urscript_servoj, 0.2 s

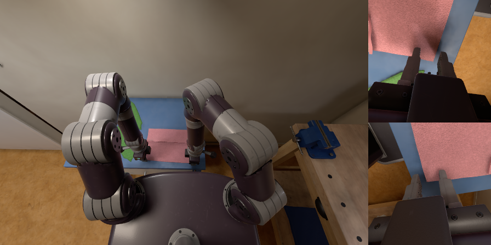R joints -33 38 40 110 0 -7 -54, 278 -49 830, -1 0 -100, 100 -5 -1, 33. L joints 6 36 44 111 0 -11 -98, 299 213 829, 0 0 -100, -100 5 0, 33. Torso joints 779. Base. Head 0 58. Camera 12 1 1640, 53 0 -85, 0 -100 0
servoj([-0.5707, 0.6559, 0.7044, 1.9119, -0.0021, -0.1228, -0.9468]) # right
rq_move(165) # right
servoj([0.1028, 0.6217, 0.7711, 1.9414, -0.0086, -0.1976, -1.7157]) # left
rq_move(166) # left
set_torso([0.779])
set_base([0.000, 0.000, 0.0000])
set_head([0.0004, 1.0120])

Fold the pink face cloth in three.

servoj([-0.5706, 0.7052, 0.7191, 1.8723, 0.0029, -0.1509, -0.9518]) # right
servoj([0.1019, 0.6726, 0.7901, 1.9010, -0.0082, -0.2305, -1.7160]) # left
set_base([0.000, 0.000, -0.0004])
